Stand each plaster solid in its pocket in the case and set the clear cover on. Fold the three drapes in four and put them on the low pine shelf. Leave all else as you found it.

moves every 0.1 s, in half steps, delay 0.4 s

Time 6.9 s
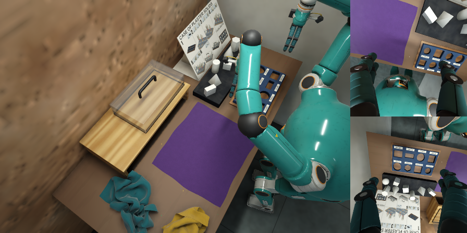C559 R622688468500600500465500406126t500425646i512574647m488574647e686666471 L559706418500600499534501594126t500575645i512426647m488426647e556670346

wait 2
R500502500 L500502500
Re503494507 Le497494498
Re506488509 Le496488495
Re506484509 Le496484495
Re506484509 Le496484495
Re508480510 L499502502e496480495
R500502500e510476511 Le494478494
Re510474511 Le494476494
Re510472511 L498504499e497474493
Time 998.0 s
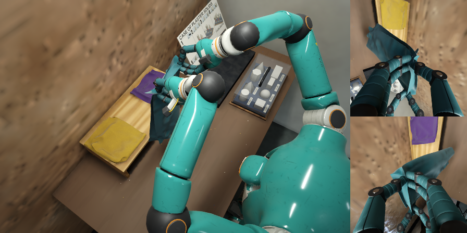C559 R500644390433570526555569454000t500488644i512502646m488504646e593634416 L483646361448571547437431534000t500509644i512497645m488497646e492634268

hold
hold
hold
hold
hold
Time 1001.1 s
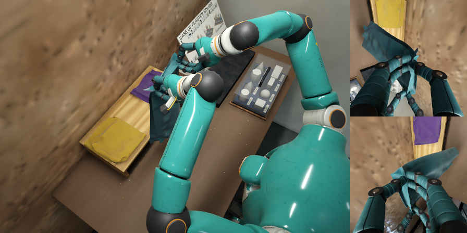C559 R499643391432568528553571454000t500488644i512502646m488504646e593633416 L481645362446568549439428532000t500509644i512497645m488497646e492634268

R453498530510500515500 L450502529511496514500
R451498531508500514500 L450500529510498513500
R449502532507502512500 L448504530508498514500
R450502529508502514500 L447502528508498514500
R450502529508500514500 L447502528510498513500
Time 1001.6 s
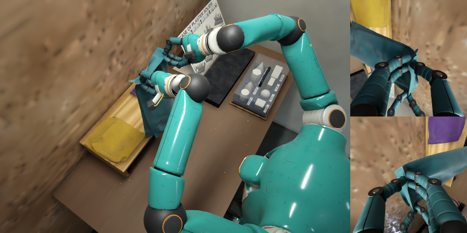C559 R487642398425557534543581460000t500488644i512502646m488504646e589636416 L469645370437556554448418525000t500509644i512497645m488497646e491637269

R451502531508500514500 L450502529510500512500
R451504531508500514500e482512497 L450502529510500513500
R450504529507500512500 L448502530509498511500
R450502529507500512500 L450504529507498512500
R453502530508502514500 L449502527508498514500
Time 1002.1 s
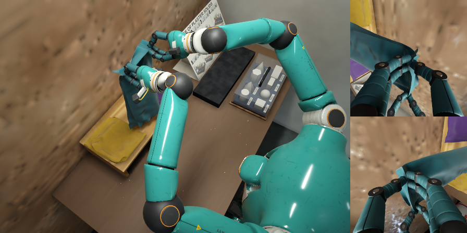C559 R473641407419545538532588465000t500488644i512502646m488504646e584640415 L456645378431544557458411518000t500509644i512497645m488497646e489641273

R453506530507502512500 L450504529510498513500
R451504528506500513500 L450502529509498511500e502516522
R451504531506500513500 L450504529507500512500e503514524
R451504531507500512500 L450504529508500514500
R451504528507502512500 L450506529509498511500
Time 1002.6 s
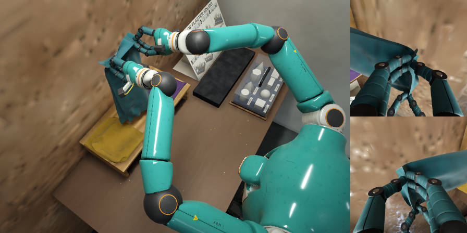C559 R460641415415532542522593472000t500488644i512502646m488504646e578644414 L443645386426532559468406511000t500509644i512497645m488497646e488646279

R453504530507502512500 L450506529509498511500
R451504531507500512500 L451504528507498512500
R453506530507500512500 L453504527507500512500
R463504523506502510500 L460504523508500509500
R475502516503500508500 L472504515506498506500
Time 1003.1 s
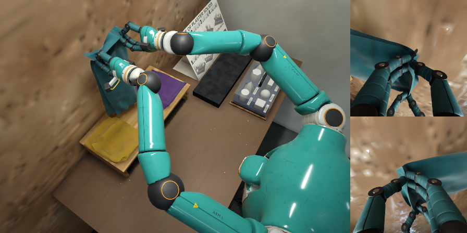C559 R447642423413520544511597477000t500488644i512502646m488504646e569649410 L429646395423519560478402503000t500509644i512497645m488497646e489651287

R486500508501500506500 L485500507
L496500500501500502500
hold
hold
hold
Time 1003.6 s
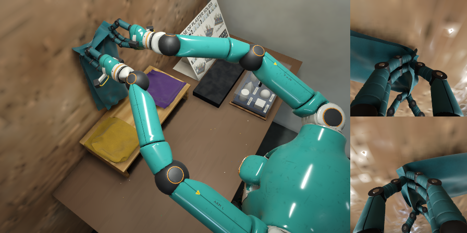C559 R437642430411511545503598482000t500488644i512502646m488504646e561655404 L419646401421510561486401498000t500509644i512497645m488497646e493656297

hold
hold
hold
hold
hold
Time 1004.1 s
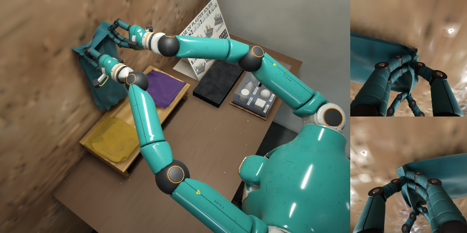C559 R436642430411510545502598483000t500488644i512502646m488504646e560655404 L419646401421509561486401498000t500509644i512497645m488497646e493657298

hold
hold
hold
hold
hold
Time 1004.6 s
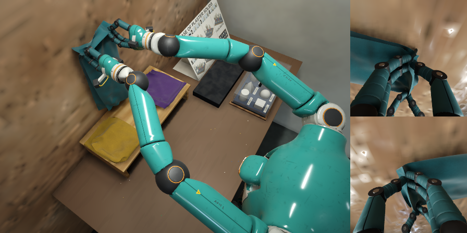C559 R436642430411510545502598483000t500488644i512502646m488504646e560655404 L419646401421509561486401498000t500509644i512497645m488497646e493657298

hold
hold
hold
hold
hold
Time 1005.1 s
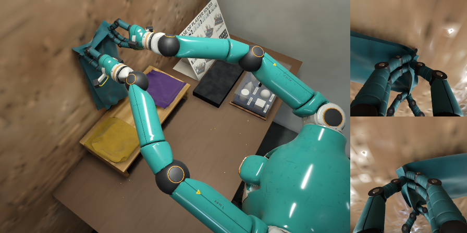C559 R436642430411510545502598483000t500488644i512502646m488504646e560655404 L419646401421509561486401498000t500509644i512497645m488497646e493657298

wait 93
R500502504 L500502504
R500504507 L498504508
R500506514 L500508514
R498506515 L501510516501500502500
R498508515501500502500 L499512517
R498508515 L498512515
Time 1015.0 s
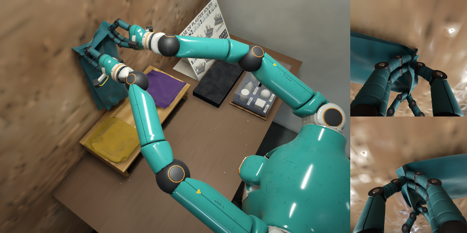C559 R436643430411510545502598483000t500488644i512502646m488504646e560655404 L419646402421509561486401498000t500509644i512497645m488497646e493657298

R498510515 L499514517
R499512513501498502500 L500514514501500502500
R497516511 L499518513
R496518509 L497518511
R497518507 L498520508
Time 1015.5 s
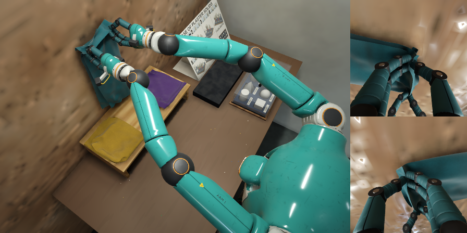C559 R436645434411509545501599483000t500488644i512502646m488504646e560657405 L419649406421509561487401497000t500509644i512497645m488497646e496659303

R498520504e501504502 L499518506
R499516503 L499516503
R499510503 L499510503
hold
hold
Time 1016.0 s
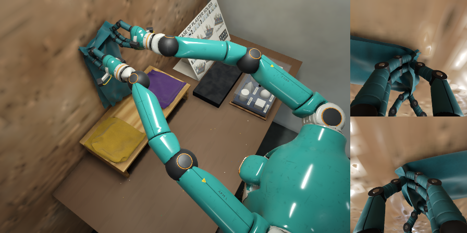C559 R435650437411508545501599484000t500488644i512502646m488504646e560660406 L418654409421508561488401497000t500509644i512497645m488497646e499662308

L499500498
hold
hold
L500500500
hold
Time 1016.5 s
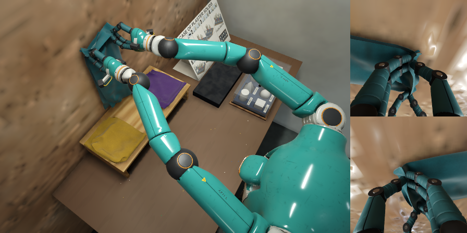C559 R435652438411508545501599484000t500488644i512502646m488504646e560660406 L418656410421508561488401497000t500509644i512497645m488497646e499663309

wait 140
R500500496 L498500497
R497502492 L497500492
R494502487498500501500 L494500487498498501500
R494502483 L494502483
R496504482 L496504482
R498510482 L498508485499500498500
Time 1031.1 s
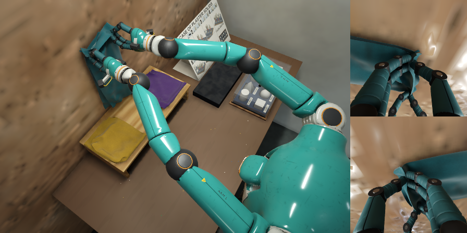C559 R435652437411508545501599484000t500488644i512502646m488504646e560660406 L418656409421508561488401497000t500509644i512497645m488497646e499663308

R503514486499500498500 L503512489
R507514493498500497500 L506514491498500497500
R508514495498500497500 L507514493
R510514494498500497500 L507516493498500497500
R508516495498500497500 L508518495498502497500
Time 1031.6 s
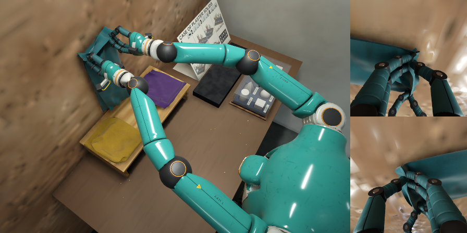C559 R434653433411508545501599483000t500488644i512502646m488504646e559661405 L417657405421508560488401498000t500509644i512497645m488497646e494663302

R507516493498500497500 L508514495
R506514494 L506512494499500498500
R505508497 L505508497
L503504498499500498500
hold
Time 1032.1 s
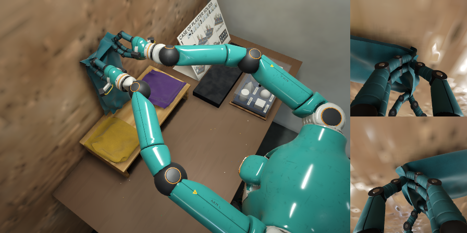C559 R436657431411512545503598481000t500488644i512502646m488504646e561662408 L419662403421512560485401500000t500509644i512497645m488497646e491664298

R500500500 L500500500
hold
hold
hold
hold
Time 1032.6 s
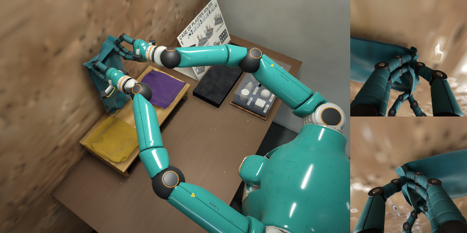C559 R437659430411513545504598481000t500488644i512502646m488504646e562663409 L420664402421513560484401500000t500509644i512497645m488497646e490664296

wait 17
R505504497499500498500 L503504498
R510508494498500497500 L510508494499500498500
R515510490498498497500 L514512489498500497500
R519512486499498494500 L518514487497500495500
R522516486499500494500 L520516487497502495500e491492478
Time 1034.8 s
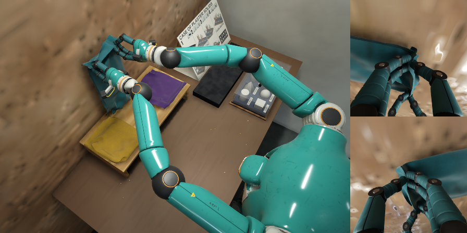C559 R437659430411513545504598481000t500488644i512502646m488504646e562663409 L420664402421513560484401500000t500509644i512497645m488497646e490664296

R521516485497500495500 L519514486497502495500
R520518487496500493500 L518516487497500495500
R518520487496498493500e515492512 L519520488496500493500
R519520488497498495500 L519520488496500493500
R519518488496500493500 L518518487496500493500
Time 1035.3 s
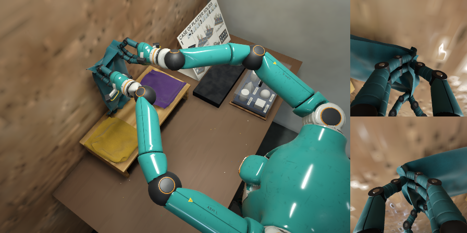C559 R441662427412517544508597479000t500488644i512502646m488504646e566662412 L423667399422517560481402502000t500509644i512497645m488497646e487664291

R519518488496500493500 L517518489496500493500
R518520487496500493500 L517520489496502493500
R517524489496500493500 L517524489496502493500
R517520489497498492500 L516522488496500493500
R517522489497500492500 L514522489496500493500
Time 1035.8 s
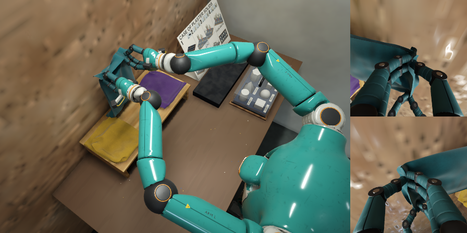C559 R447668423413524543514596476000t500488644i512502646m488504646e570661416 L429673395423524560475403506000t500509644i512497645m488497646e485664286

R516520488496500493500 L515520490497500495500
R512518490 L514518492495500496500
R510510494498500497500 L510512494
R505506497 L505506497499500498500
hold
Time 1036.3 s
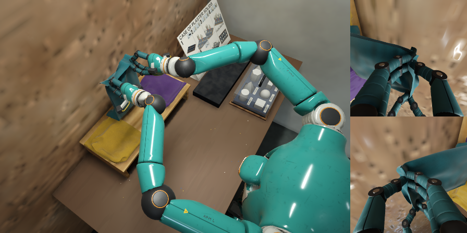C559 R451674420414531541521594473000t500488644i512502646m488504646e572662418 L434679392426531559469405510000t500509644i512497645m488497646e483665283

hold
hold
hold
hold
hold
